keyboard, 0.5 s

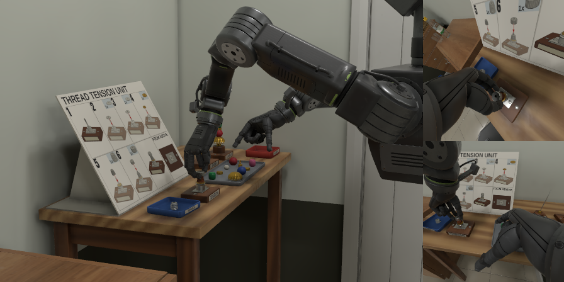R 105 299 1573, -32 78 -54, -86 0 51, 61, tips 13 -11 103, 13 89 104, 5 37 63, -9 33 56, -18 33 50. L -28 343 1472, 16 97 20, 60 -26 75, 19, tips 13 -23 104, 20 -55 105, 5 -54 104, -9 -36 48, -19 -35 44. Base. Camera 409, 0 18 98, 100 0 0

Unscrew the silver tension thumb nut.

R> x1 L> d1 w2 e63 z2 thumb 0 1 0 index 0 -1 0
